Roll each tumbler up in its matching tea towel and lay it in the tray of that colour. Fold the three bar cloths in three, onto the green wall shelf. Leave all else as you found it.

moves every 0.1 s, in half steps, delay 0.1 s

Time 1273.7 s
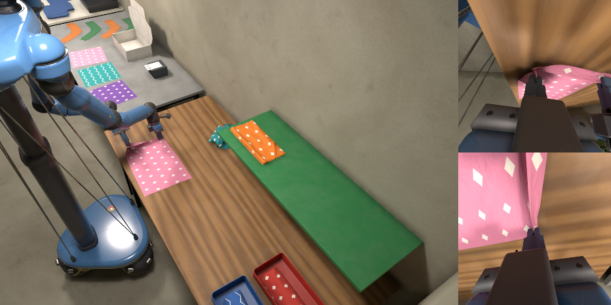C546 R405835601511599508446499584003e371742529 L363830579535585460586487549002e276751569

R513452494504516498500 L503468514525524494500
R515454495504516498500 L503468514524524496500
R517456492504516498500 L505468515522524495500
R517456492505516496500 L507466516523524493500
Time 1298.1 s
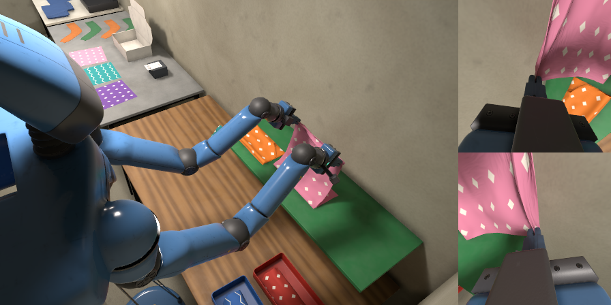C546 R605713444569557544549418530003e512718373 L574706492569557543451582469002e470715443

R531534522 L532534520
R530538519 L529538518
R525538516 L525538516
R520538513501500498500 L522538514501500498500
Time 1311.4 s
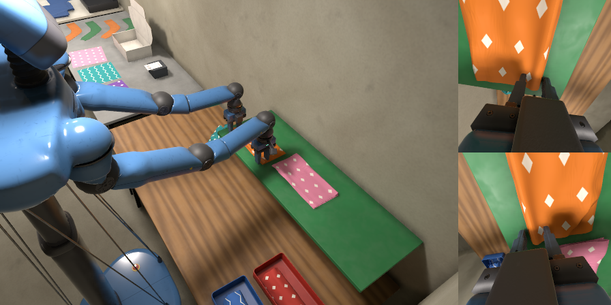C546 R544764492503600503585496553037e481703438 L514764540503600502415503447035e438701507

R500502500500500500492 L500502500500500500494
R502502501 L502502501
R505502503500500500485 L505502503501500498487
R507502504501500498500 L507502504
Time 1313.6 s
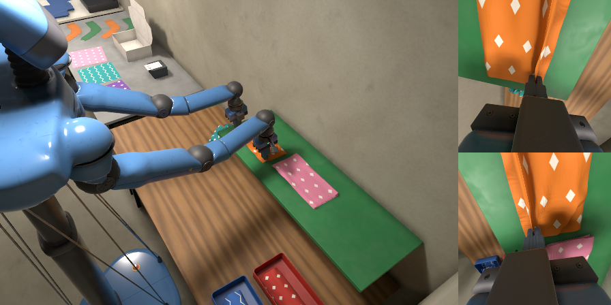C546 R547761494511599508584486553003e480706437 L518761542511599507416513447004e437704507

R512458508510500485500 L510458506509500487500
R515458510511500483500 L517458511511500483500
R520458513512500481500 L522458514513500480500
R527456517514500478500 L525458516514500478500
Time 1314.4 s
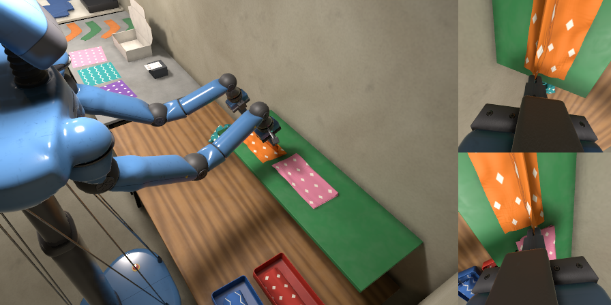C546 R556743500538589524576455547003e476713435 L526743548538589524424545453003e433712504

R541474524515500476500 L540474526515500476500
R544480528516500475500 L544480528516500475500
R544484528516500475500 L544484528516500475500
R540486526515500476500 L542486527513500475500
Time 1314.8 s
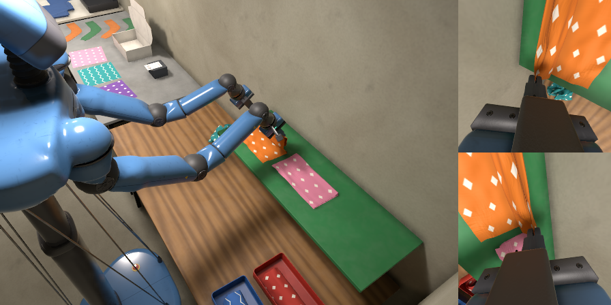C546 R565738506553578534566437541003e476713435 L535738553553578534434563459003e433713504

R532488521512500481500 L532488521510500480500
R522494514508500488500 L520492513508500488500
R510496506504500493500 L510496506504500493500
hold
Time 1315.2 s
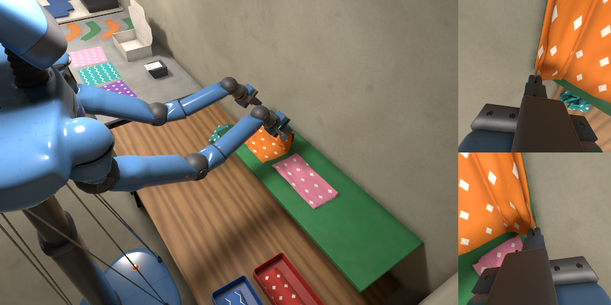C546 R573736511563567540556425535003e477713435 L543736558563567540444575464003e433712505

hold
L498500499
R500500500
hold
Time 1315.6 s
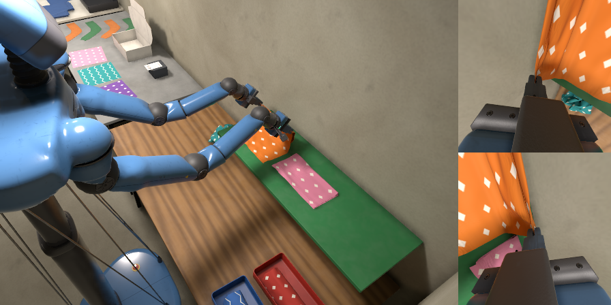C546 R573735511564566541556424535003e477713435 L543735558564566540445576465003e433712505

hold
hold
hold
hold
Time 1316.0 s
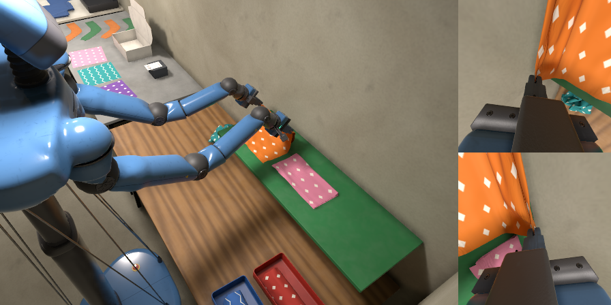C546 R573735511564566540556425535003e477713435 L543736558564566540445575465003e433712505

hold
hold
hold
hold
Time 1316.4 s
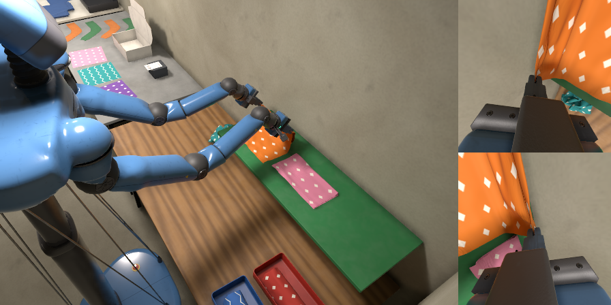C546 R573735511564566540556425535003e477713435 L543735558564566540445575465003e433712505

hold
hold
R510474506506500490500 L510474506506500490500
R522454514513500480500 L522454514513500480500
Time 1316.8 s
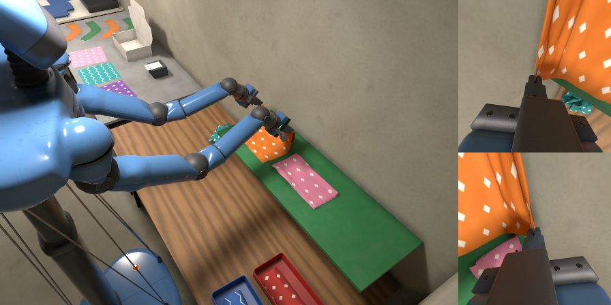C546 R573735511564566540556425535003e477713435 L543735558564566540445575465003e433712505

R533462519516500475500 L534460522516500475500
R537478524516500475500 L539478525516500475500
R525492516511500483500 L525492516511500483500
R510498506 L508500505
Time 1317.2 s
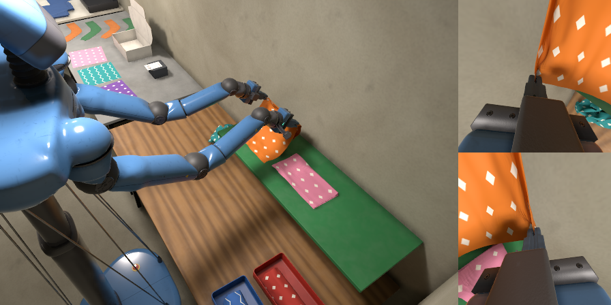C546 R580728515573550547542413526003e478712435 L550728563573550546458587473003e434710505

hold
hold
hold
hold
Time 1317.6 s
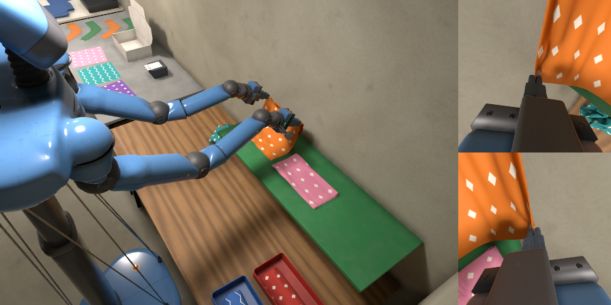C546 R581728516575547547540412525003e478711435 L551728563575547547460588475003e434710505

R498500499 L498498499
R498500499 L498498499
hold
hold
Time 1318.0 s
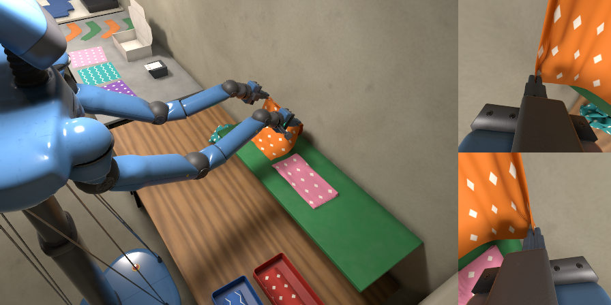C546 R581728516575547547540412525003e478712435 L551728563575547547460588475003e434711505

hold
hold
hold
hold
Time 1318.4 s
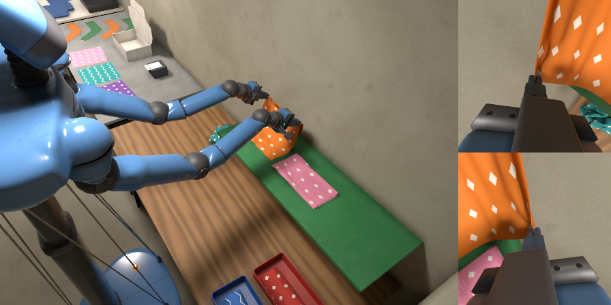C546 R581728516575547547540412525003e478712435 L551728563575547547460588475003e434711505

hold
hold
hold
hold
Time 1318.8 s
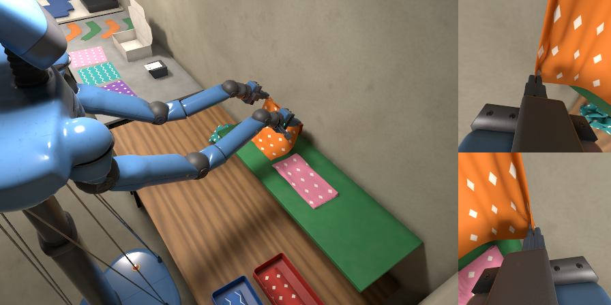C546 R581728516575547547540412525003e478712435 L551728563575547547460588475003e434711505

hold
hold
hold
hold
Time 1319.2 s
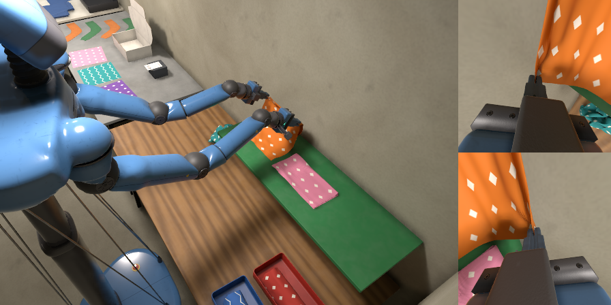C546 R581728516575547547540412525003e478712435 L551728563575547547460588475003e434711505

hold
R490486494 L492488495
R481474488 L481474488499500502500
R471462482499500502500 L472460480
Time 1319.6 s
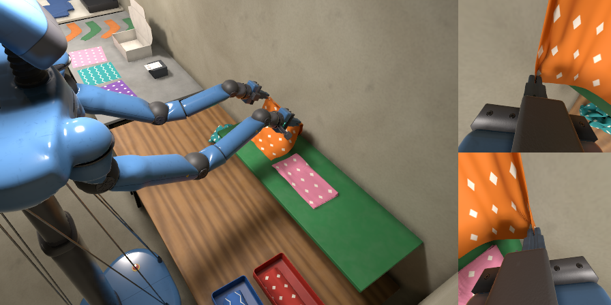C546 R580727515575547547540412525003e477713435 L550727563575547547460588475003e433711505

R465452477498500503500 L465450477499500502500
R461450475498500503500 L461452475498500503500
R460454474 L461452475
R461454475499500502500 L461454475499500502500
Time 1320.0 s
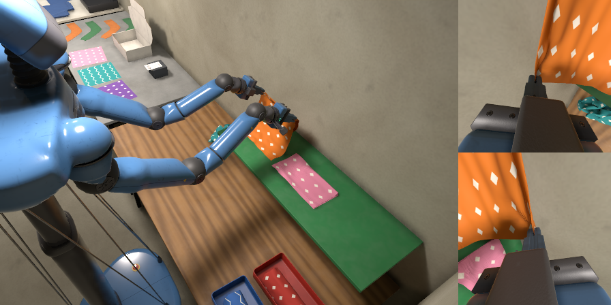C546 R573718511574549547541413526003e474717433 L543717558574549546459587474003e430716503

R461454475498500503500 L461454475498500503500
R461454475 L460456474
R460456474498500503500 L457456475499500502500
R455460471 L455460474498500503500
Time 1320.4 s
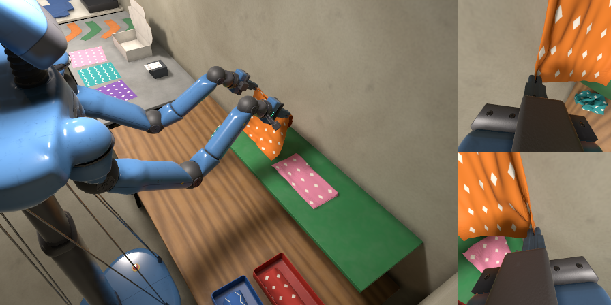C546 R564708505573551547543414527003e472721432 L535708552573551546457586473003e428720501

R453464470499502502500 L453464470
R451474469 L450472468
R447482468 L447480468
R446486465501500498500 L447486468503500499500
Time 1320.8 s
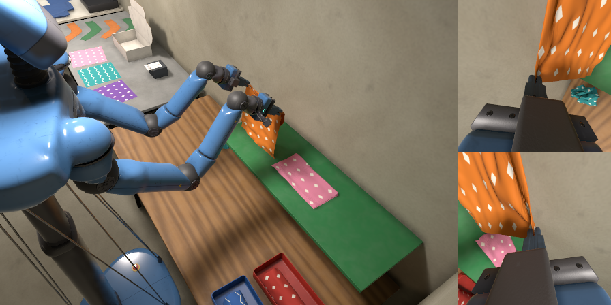C546 R554700499572552546544415527003e469724431 L524700546572552545456585472003e426723499

R446488465 L448488466502500497500
R446490465500500496500 L446490465
R446492465 L446492465501500498500
R448496466 L448496466
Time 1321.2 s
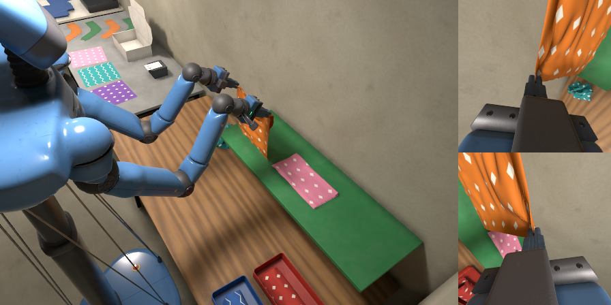C546 R542698491573551546543414527003e463730428 L512697539573551545457586473003e421729495

R451500469 L451500469
R455504471 L453504472
R458508473 L455508474
R459512476499500502500 L458512473499498502500
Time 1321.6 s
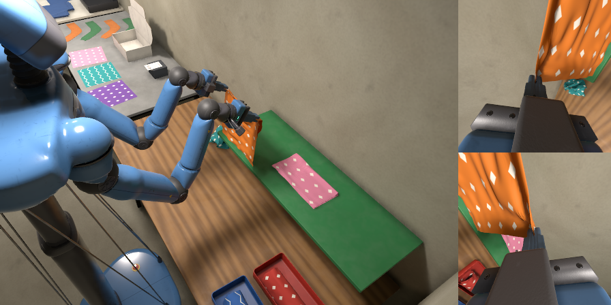C546 R531697484573550546542413527003e458735425 L501697532573550546457586473003e416734492

R461520475498500503500 L463518476498498503500
R473536483495500508500 L475536484495500508500
R488552492491500513500 L487552491491500513500
R497558498491500513500 L497560498491500513500
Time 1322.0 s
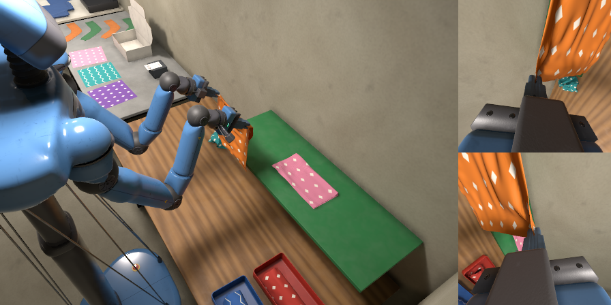C546 R523703479572553545545415529003e453739421 L493702526572554545455584471003e411739489

R500562500491500513500 L500562500491500513500
R502560501492500516500 L501560503490500515500
R503558502492500516500 L502558504490500515500
R510554506490500515500 L510554506490500515500
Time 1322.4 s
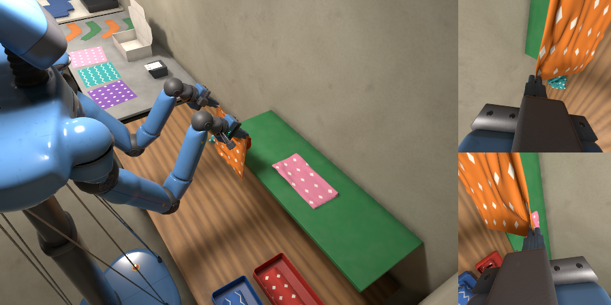C546 R523716479565564541554423534003e451741418 L493716526565564541446577466003e407741488

R520548513490500515500 L521548511490500515500
R529540518489500517500 L529542518490500515500
R534536522489500517500 L534536522490500515500
R535526523491500513500 L537526524491500513500
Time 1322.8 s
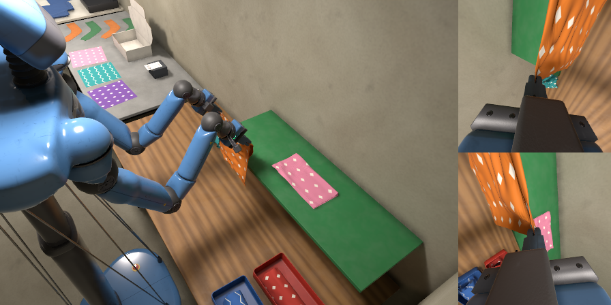C546 R527727481557574536563433539003e454740420 L497727529557574536438567460003e409739490

R536518521494500510500 L535518523492500512500
R536512521494500510500 L534512522494502510500
R535510523494500510500 L534508522495500508500
R535506523495500508500 L535506523495500508500
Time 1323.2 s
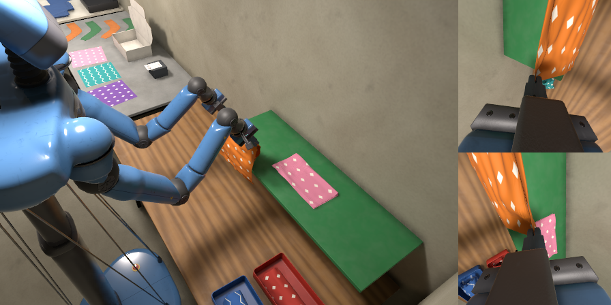C546 R535732487549581531569442543003e461734424 L505732534550581531431559457003e416733495

R535504523495500508500 L537504524495500508500
R534502522496500507500 L535502523495500508500
R532500521497500505500 L533502519496500507500
R530500519497500505500 L530500519497500505500
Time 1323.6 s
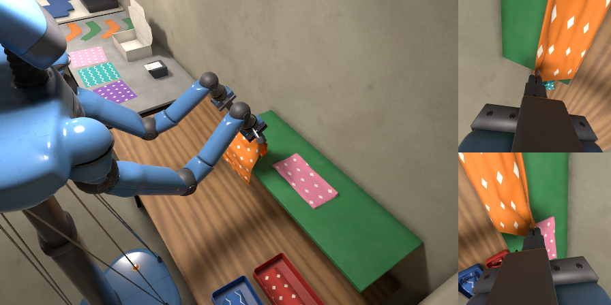C546 R543733492544585528572448545003e468726429 L513733539544585528428552454003e424725499

R530500519497500505500 L529498518498500503500
R530498519497500505500 L529498518497500505500
R529498518497500505500 L529500518497500505500
R524500515 L524500515498500503500
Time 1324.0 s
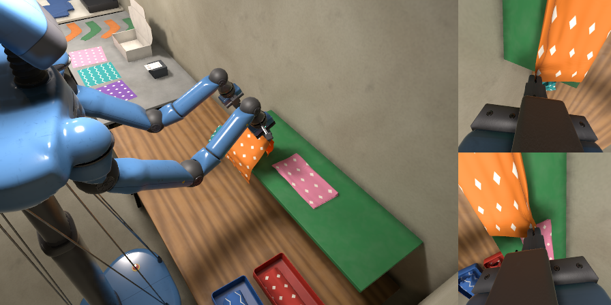C546 R550733496540588525574452547003e474718433 L520733544540588525426548453003e430717502

R516500508499500502500 L517500511
R508498503 L508498505499500502500
hold
hold
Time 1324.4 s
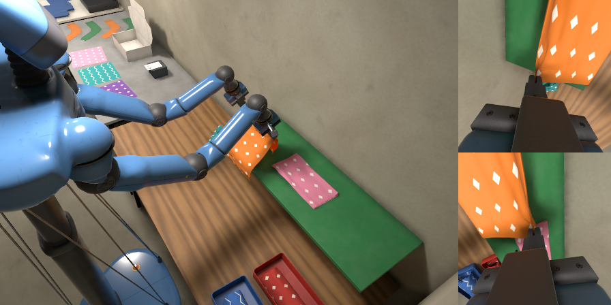C546 R554734499539589524575454547003e476713435 L524734546538589524425545453003e433712504

hold
L498498499
hold
hold
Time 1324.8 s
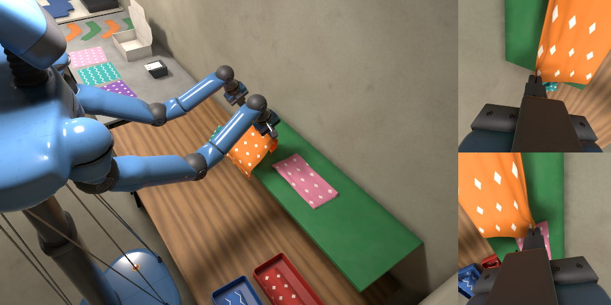C546 R554733498539589524575454547003e476713435 L524733546538589524425545453003e433712504

hold
hold
hold
hold
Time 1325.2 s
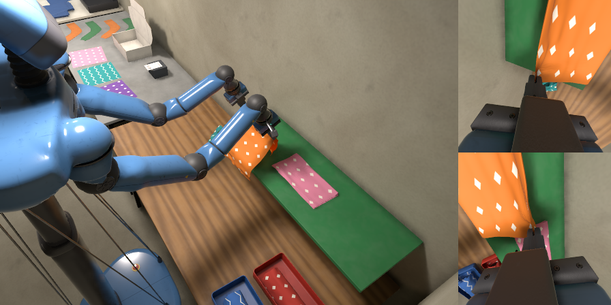C546 R554734498539589524575454547003e476713435 L524733546538589524425545453003e433712504

hold
hold
hold
hold
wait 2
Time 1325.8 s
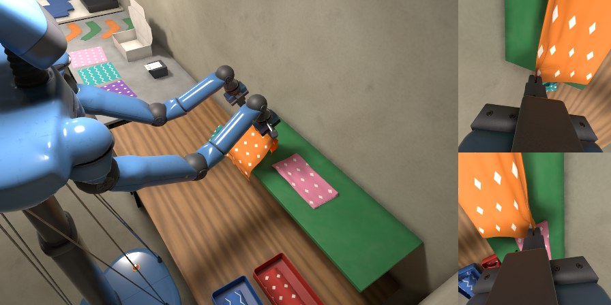C546 R554734498539589524575454547003e476713435 L524733546538589524425545453003e433712504

R502498501 L500498500
R508498505502500497500 L508498505503500495500
R515496510505500492500 L517498511506500490500
R524496515509500487500 L524498515509500487500
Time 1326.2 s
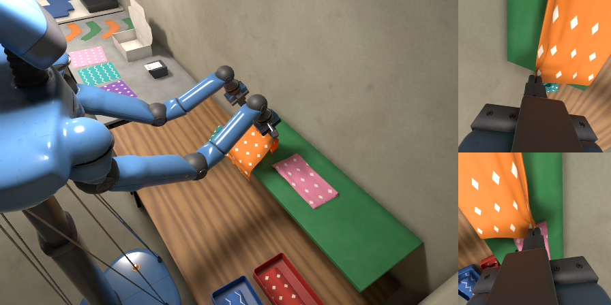C546 R555733499541588525574452547003e477713435 L525733547541588526426548453003e433712504

R530496519511500483500 L531496518510500485500
R534496522511500483500 L535496520511500483500
R534496522511500483500 L534494522512500481500
R532494521511500483500 L530494519511500483500
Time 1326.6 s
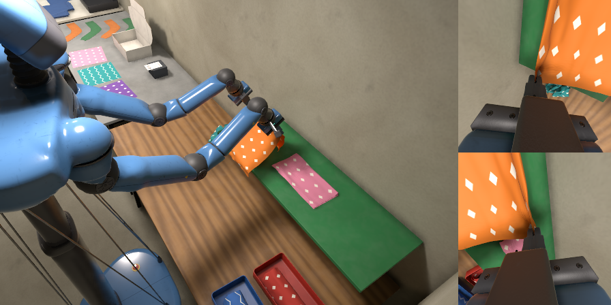C546 R562733504551580531568440543003e476713435 L532733551550580532432560457003e433712504

R529496518510500485500 L529496518510500485500
R527496517510500485500 L527496517510500485500
R525496516509500487500 L525496516509500487500
R524496515509500487500 L524498515508500488500
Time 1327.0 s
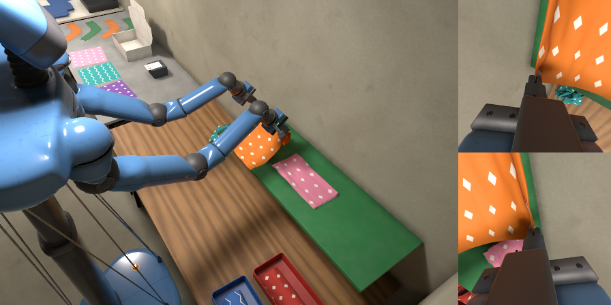C546 R569732508559572537561430538003e477713435 L539732555559572537439570462003e433712504

R524498515509500487500 L525498516509500487500
R525500516508500488500 L525498516509500487500
R524498515508500488500 L524498515508500488500
R519498512506500490500 L517500511505500492500
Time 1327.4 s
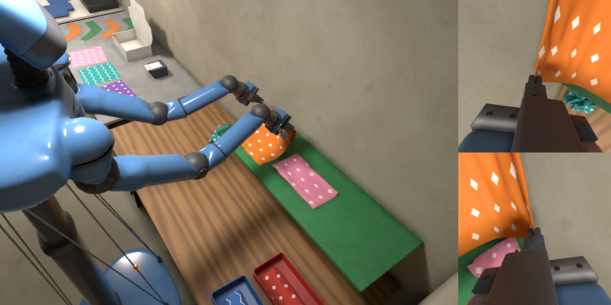C546 R574732511565564541554423534003e477712435 L544732559565564541446577466003e434711505

R510500506 L510500506503500495500
R505498503502500497500 L505498503502500497500
hold
hold
